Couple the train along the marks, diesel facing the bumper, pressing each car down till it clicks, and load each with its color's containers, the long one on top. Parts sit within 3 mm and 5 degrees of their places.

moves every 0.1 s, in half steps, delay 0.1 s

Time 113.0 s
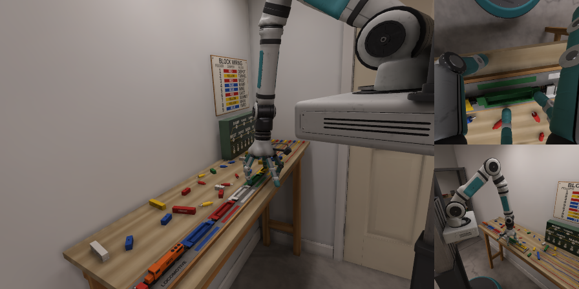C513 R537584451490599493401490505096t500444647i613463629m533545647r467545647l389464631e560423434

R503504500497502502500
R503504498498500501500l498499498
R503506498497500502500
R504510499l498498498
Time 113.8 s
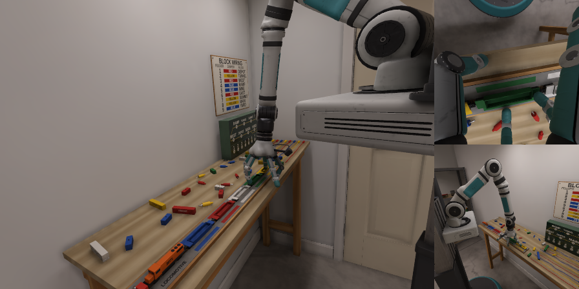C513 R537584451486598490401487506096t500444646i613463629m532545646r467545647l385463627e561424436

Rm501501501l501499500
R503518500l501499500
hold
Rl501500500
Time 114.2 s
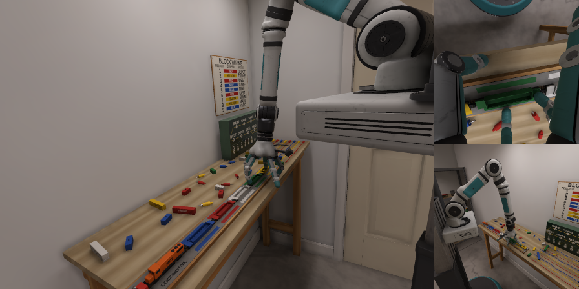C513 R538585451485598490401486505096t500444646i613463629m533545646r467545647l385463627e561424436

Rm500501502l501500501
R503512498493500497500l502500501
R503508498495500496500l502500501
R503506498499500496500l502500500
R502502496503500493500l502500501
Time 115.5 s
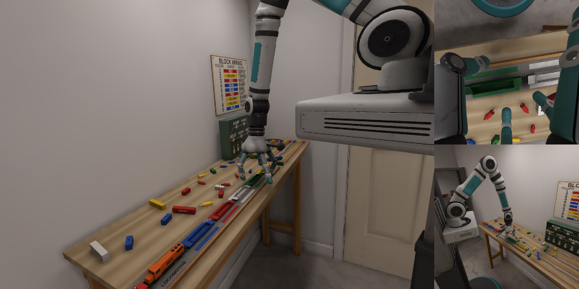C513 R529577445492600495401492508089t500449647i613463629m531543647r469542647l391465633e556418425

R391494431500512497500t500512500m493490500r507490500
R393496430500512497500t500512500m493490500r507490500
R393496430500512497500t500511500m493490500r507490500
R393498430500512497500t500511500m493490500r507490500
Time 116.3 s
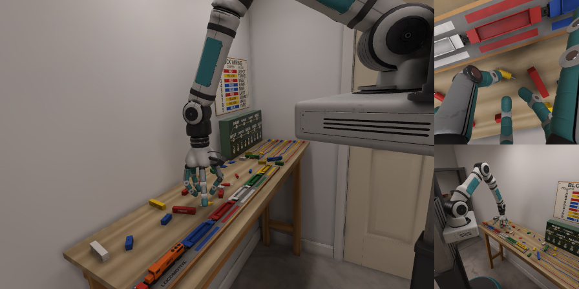C513 R479576414498600499403499524034t500476647i613463629m514520647r485520647l391465633e531428398

R400506434502512499500t500506498i499500501m498497498r504495498l497499498
R412510443502508499500t500500501i500500499m499499500r500499500l496498496
R440514462500506500500t500501500i500501500m499499500r501499500
R470514479t500507497i498501502m496495498r504495498l501500500
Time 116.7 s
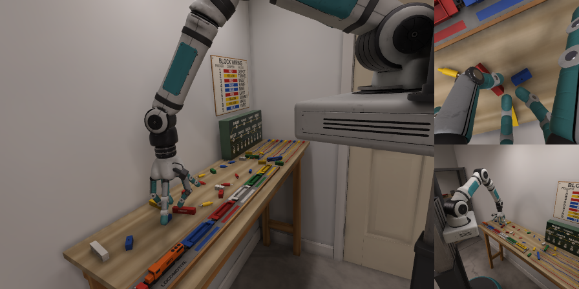C513 R458578401500600500405500531027t500479646i612464630m513518646r487517646l389464631e523438391

R493510493t500500501i502499498m499499501r500500501l499500499
Rt500503499i502499498m499498499r501498499l500500501
R503498500t500496502i503499497m501502501r498502501l498499498
R503496500500500500500i503499497m501501501
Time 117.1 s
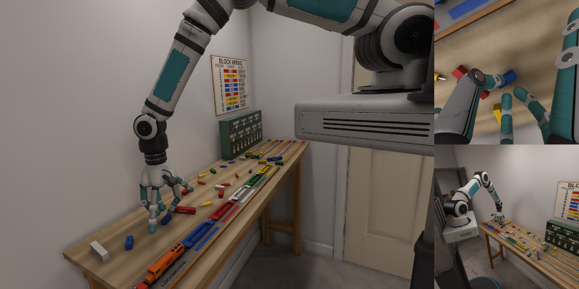C513 R456580399500600500405500532022t500482646i610464631m511516646r489515646l387463629e522440390

hold
Rl497499497
R503500500
R503508500l496499496
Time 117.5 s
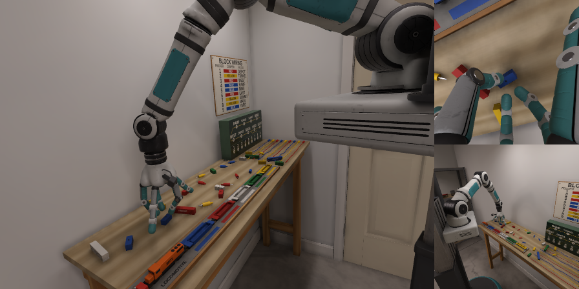C513 R456580399500600500405500532026t500479646i611464631m512517647r488517646l390464631e522440391

R503518500
R503522500
R504520499t500502500i501500499m499498500r500500501l498499498
R502512499t500505500m497496500r502497501
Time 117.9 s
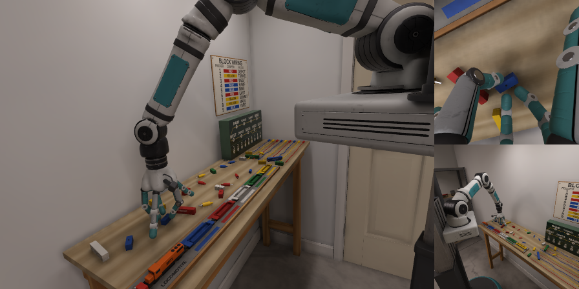C513 R456585400500600500405500532026t500479647i611464631m512517647r487517646l390464632e520443391

Rm497495500r503497500
R502500499t500505500i502499498m497495500r503496500
Rt500505500m496495500r504495500l498500498
Rt500501500m499499499
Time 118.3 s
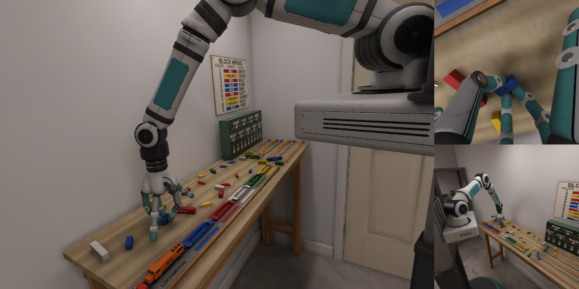C513 R456586399500600500405500532016t500484647i611464631m509513648r490514647l389464631e520444391

Rt500502499m498498498r501498499
Rt500503498i499500500m498497498l499500499
Ri498501501l500500499
R503496500i498501502m499497499l500499500
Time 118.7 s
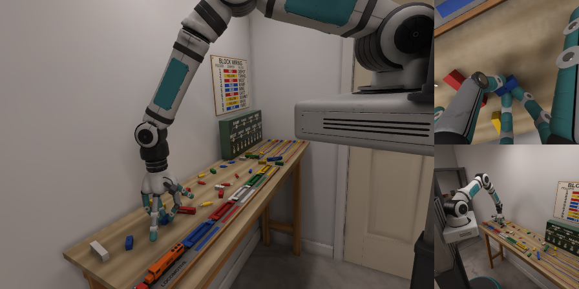C513 R456586399500600500405500532015t500484647i610464632m509513647r491513647l391465633e520444391

R504482499l500500499
R508466494500502500500
R527454473500508500500
R552452445500514500500
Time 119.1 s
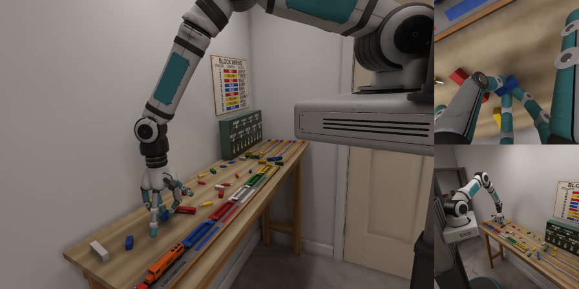C513 R458580397500600500406501535015t500485647i609465633m509512647r491513647l395466636e522438389

R573466423500518500500
R583484410500520500500
R585498412500522500500
R574502422500520500500
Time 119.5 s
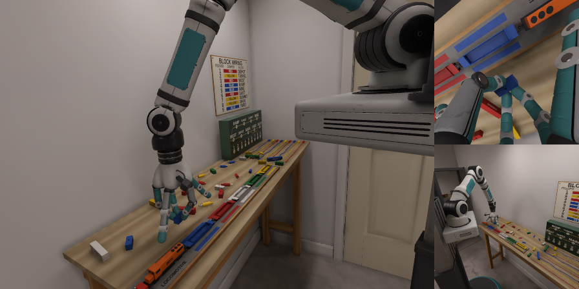C513 R472576382500600500411500546015t500485647i609465633m509512647r491513647l395466636e528429382

R551510448499512498500
R527516473499506498500
R509512491
hold
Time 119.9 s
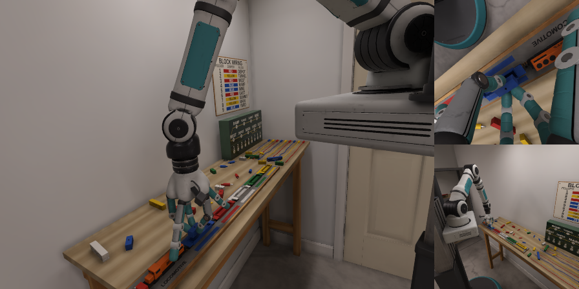C513 R481579372501600500416500554015t500485647i609465633m509512647r491513647l395466636e530426375

hold
hold
R503500500498502501500
R504504502498504504500
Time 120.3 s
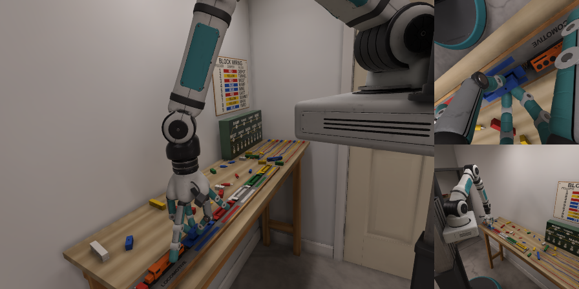C513 R481579372501600500416501554015t500485647i609465633m509512647r491513647l395466636e530426375

R504508502
R503510500i499500500m500497499r500498499l496499497
R502510499
R500506497t500502499m500498499l497499498
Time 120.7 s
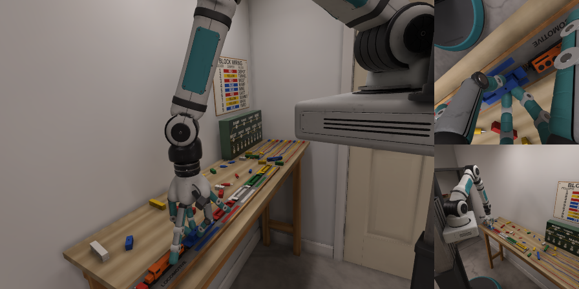C513 R481581372499600499416500555015t500485647i608465634m509512647r491513647l394466636e529427376

R502502499t500501500i502499498m500499500r500499500l501500500
Rt500499500i504499497m500501500r500501500l503501502
Rl503501502
Rt500499500m501501500r499501500l502501502
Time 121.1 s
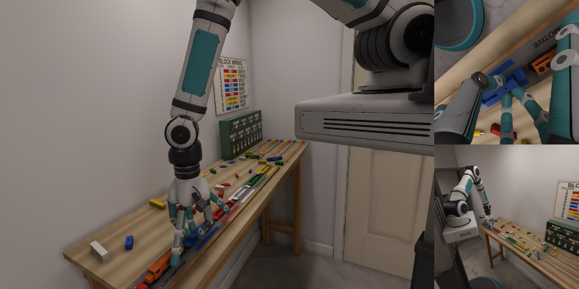C513 R481582372499600499416500555017t500484647i606466636m509513648r491514647l395466636e528428376

Rt500499500m501501500r499501500
Rt500497500m502503500r497503500l502501502
Rt500496500m503503500l501500501
Ri502499498m503503500l495498496
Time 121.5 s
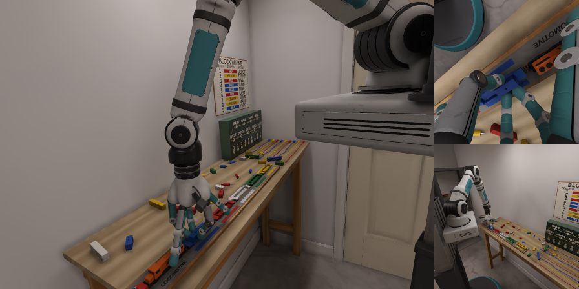C513 R481582372499600499416500555022t500481647i609465633m511515647r489516647l397467638e528428376

Ri503499497l493497494
Ri503499497l494498495
Rt500500499i504499496m500500499l495498496
Rl496499496
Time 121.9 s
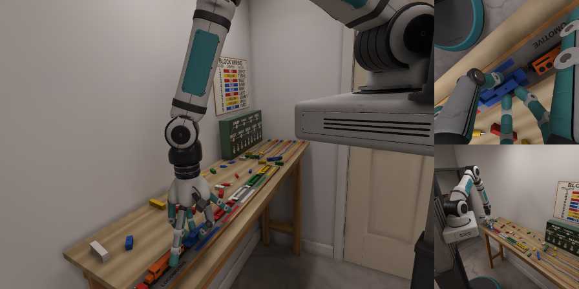C513 R481582372499600499416500555026t500479647i609465632m512517647r488517647l390464632e528428376

hold
Ri503499497l497499497
R500496500l496499496
R500482500l497499497
R494470499500496500500l496499496
R465470503500478500500
R432480505500460500500
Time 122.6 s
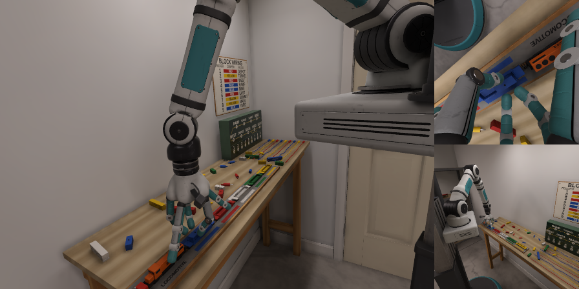C513 R479578372499600499415500552026t500479646i609465632m512517646r488517647l389464631e530426376

R406490506502446499500l497499497
R396496506502440499500
R394500507500440500500
R397500508501442502500
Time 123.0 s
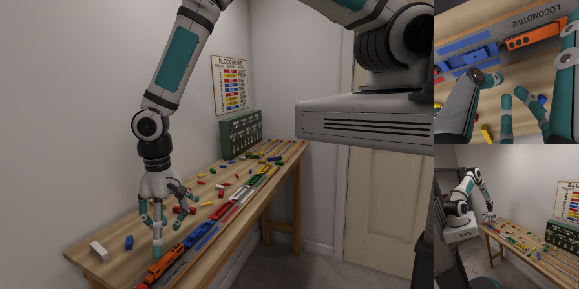C513 R461576373500600499402500521026t500479646i609465632m512517646r488517647l389464631e525433377

R406504506501444502500
R417508505501450502500
R446514504501466502500
R474518502501482502500
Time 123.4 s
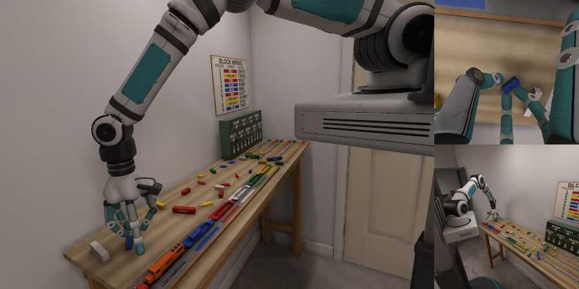C513 R439578375501600500403501477026t500479646i609465632m512517646r488517647l389464631e516450377

R493512500
hold
hold
hold
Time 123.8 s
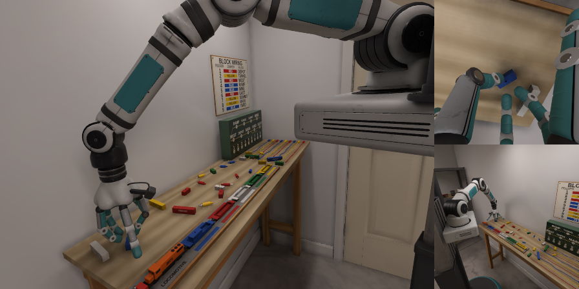C513 R437580375500600500404500472026t500479646i609465632m512517646r488517647l389464631e516452377

hold
hold
R504496499
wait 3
R503508500
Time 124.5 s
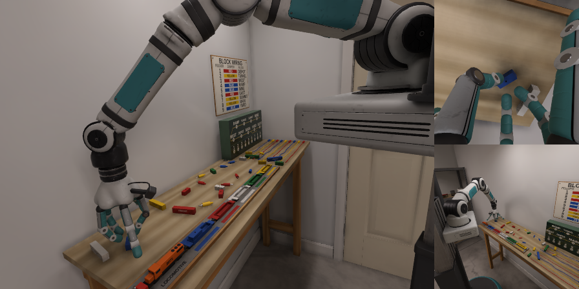C513 R437580375500600500404500472026t500479646i609465632m512517646r488517647l389464631e516452377

R504518499
R504522499
R503518500t500501500m499499500r501498499l499499499
R503512500t500504500m497496500r503495499
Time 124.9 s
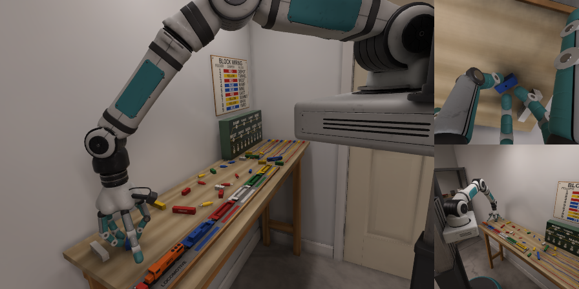C513 R437584375500600500404500472026t500479646i609465632m512517646r488517647l389464631e515454377

R503504500r503496500
Rt500504500m497496500r503496500l499500499
Rt500504500m497496500r503496500
Rt500504500m497496500r503496500
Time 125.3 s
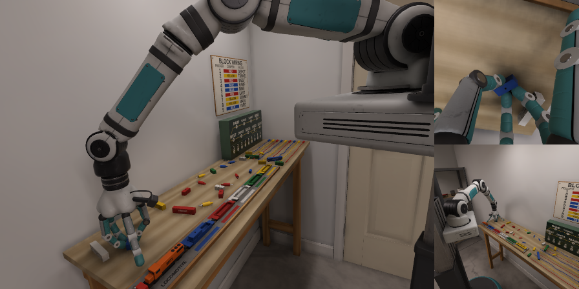C513 R437586375500600500404500472017t500483647i609465632m510513647r490513647l388463630e514455377

Rt500501499m499499499r501499499
Rt500502498i502499498m499498498r501498498l500500499
Ri501500499l501500500
R502496499r501499499l501500501
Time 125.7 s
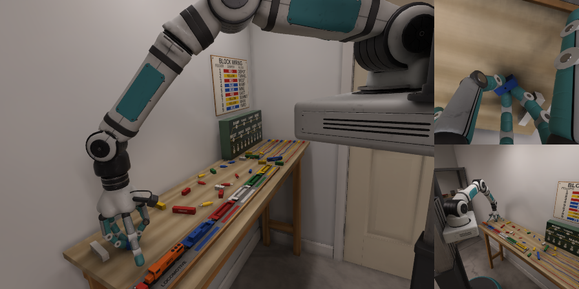C513 R437586375500600500404500472015t500483647i609465633m509512647r491512647l390464632e514455377

R502478499i500500499
R510458500500504500500
R540444504500518500500
R576444509500536500500
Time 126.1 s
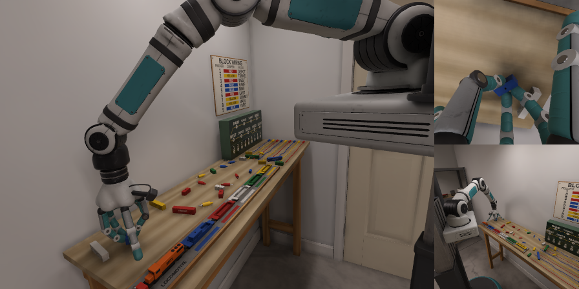C513 R440579375500600500403500478015t500483646i605466636m509512646r491512646l391464633e517448377

R603458512500550500500
R618478513500556500500
R625492513499558498500
R625496513499558498500
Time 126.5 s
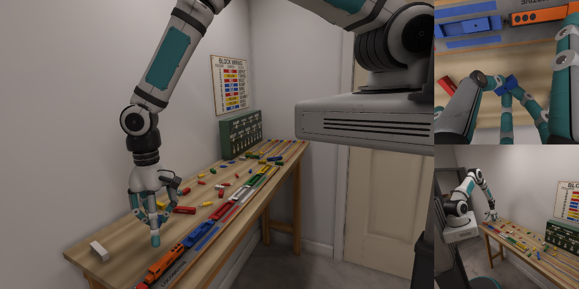C513 R460573378500600500401500511015t500484646i605466636m509512646r491512646l391464633e524433378

R618500513499556498500i504499497m500499499r500498499l501500500
R605504513500552500500
R573514509502536499500
R540518504500518497500i502499498l502501502
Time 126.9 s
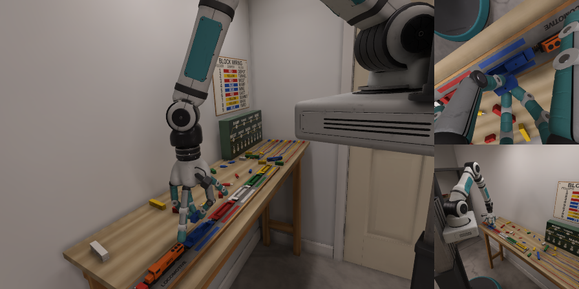C513 R483574381499600500413500549015t500484646i608465634m509512646r491512646l392465633e533422380

R516514501499506498500
R506504501500502500500
hold
hold
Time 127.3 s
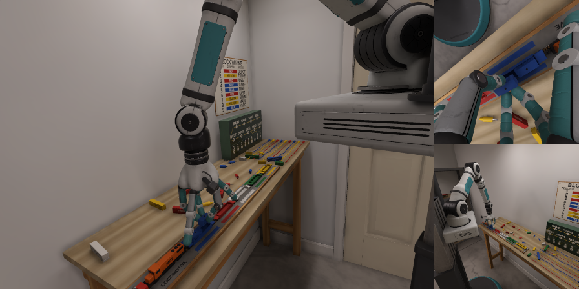C513 R486577381500600500415500553015t500484646i607466635m509512646r491512646l394465635e533423381

R502502499502498499500
R499506498503498498500
R499508498
R499506498
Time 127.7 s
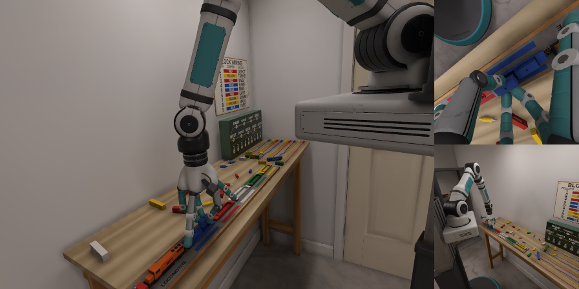C513 R486578381501600501415500553015t500484646i606466635m509512646r491512646l394465635e532423380

R500506497500500500500
R499506496
R500508497
R502510499
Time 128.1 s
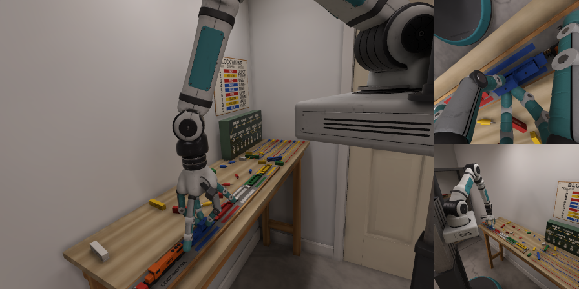C513 R485579380502600502415501553015t500484646i606466635m509512646r491512646l394465635e530425380

R504510502
R504506502i502499498m500499500r500499500
R504502502t500501500i501500499
Rt500499500i501500500m500501500r500501500
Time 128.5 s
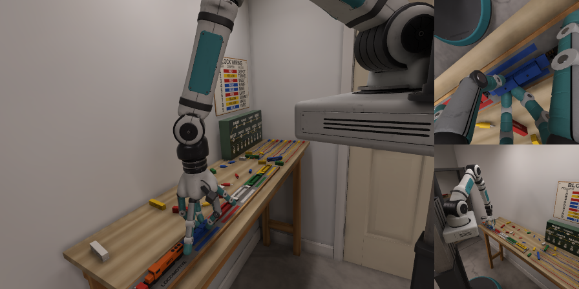C513 R486581380502600502415501553016t500483646i606466636m509513646r491512647l394465635e529427380

Rm500501500
Rt500499500m501501500r499501500
Rt500499500i501500500m501501500r499501500
Rt500497500i498500501m502502500r498502500
